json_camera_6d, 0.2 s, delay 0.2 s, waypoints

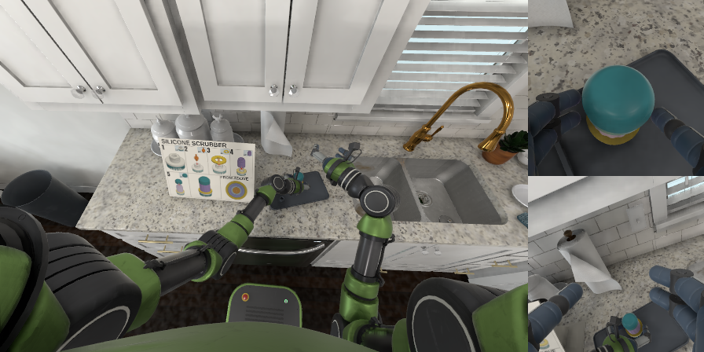R 209 -81 659, 1 -54 84, 96 23 13, 64, tips 0 -41 145, 12 40 147, -12 40 147. L 163 24 1002, 29 -16 94, 91 34 -22, 67, tips 0 43 146, 12 -42 147, -12 -42 147. Base. Head 5 57. Camera 1828, 0 -54 -84
{"right": {"position": [0.209, -0.081, 0.659], "rotation": [0.266, -0.807, -0.528, 0.964, 0.230, 0.134], "gripper": 0.064, "thumb": [0.000, -0.041, 0.145], "index": [0.012, 0.040, 0.147], "middle": [-0.012, 0.040, 0.147]}, "left": {"position": [0.163, 0.024, 1.002], "rotation": [0.284, -0.927, -0.245, 0.915, 0.339, -0.220], "gripper": 0.067, "thumb": [0.000, 0.043, 0.146], "index": [0.012, -0.042, 0.147], "middle": [-0.012, -0.042, 0.147]}, "base": [0.000, 0.000, 0.000], "head": [0.085, 0.996]}

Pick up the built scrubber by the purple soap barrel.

{"right": {"position": [0.208, -0.081, 0.658], "rotation": [0.259, -0.809, -0.528, 0.966, 0.225, 0.129], "gripper": 0.063, "thumb": [0.000, -0.040, 0.145], "index": [0.012, 0.040, 0.147], "middle": [-0.012, 0.040, 0.147]}, "left": {"position": [0.164, 0.025, 1.002], "rotation": [0.285, -0.927, -0.245, 0.915, 0.339, -0.220], "gripper": 0.058, "thumb": [0.000, 0.038, 0.146], "index": [0.012, -0.037, 0.147], "middle": [-0.012, -0.037, 0.147]}, "base": [0.000, 0.000, 0.000], "head": [0.085, 0.996]}
